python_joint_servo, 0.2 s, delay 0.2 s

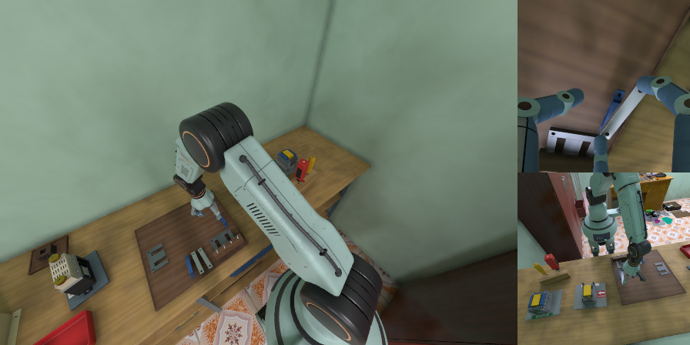R joints -15 45 97 -11 36 123, 500 110 62, -2 -10 -100, -16 -98 10, 78, tips 0 -34 145, 48 22 147, -49 23 147. Torso joints 316. Base. Camera 34 164 768, 55 -39 -73, -58 -82 0
arm.servo_j([-0.255, 0.785, 1.700, -0.186, 0.631, 2.144])
arm.gripper.move(0.078)
arm.move_thumb(0.000, -0.034, 0.145)
arm.move_index(0.048, 0.022, 0.147)
arm.move_middle(-0.049, 0.023, 0.147)
torso.move(0.316)
base.move(0.000, 0.000, 0.000)

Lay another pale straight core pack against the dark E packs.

arm.servo_j([-0.104, 0.850, 1.526, -0.386, 0.787, 2.113])
arm.gripper.move(0.064)
arm.move_index(0.032, 0.019, 0.146)
arm.move_middle(-0.033, 0.020, 0.146)
